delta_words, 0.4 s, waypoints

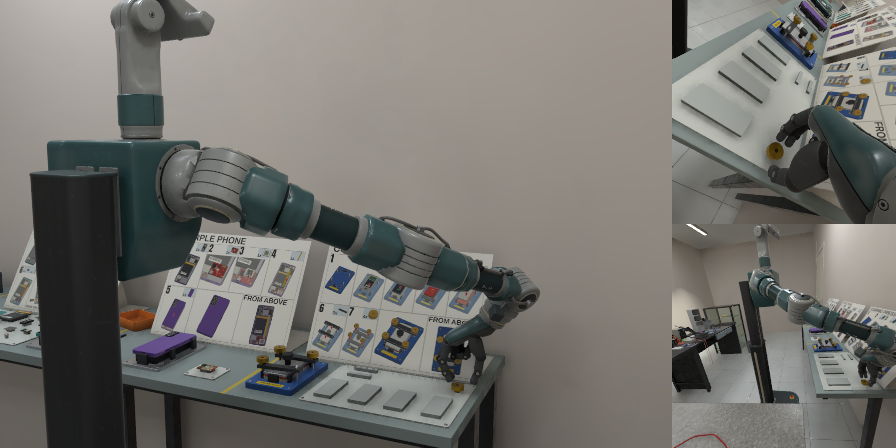R 265 526 1370, 0 100 -1, -91 1 42, 35, tips 15 22 125, 24 72 125, 6 72 125, -10 40 66, -21 39 59. Base. Camera 561, 0 14 99, 100 0 0

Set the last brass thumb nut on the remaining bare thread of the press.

R left 7 down 11 away 5 tipaway 0 close 1t500500500i500500500m500500500r500500500l500500500 B500500500
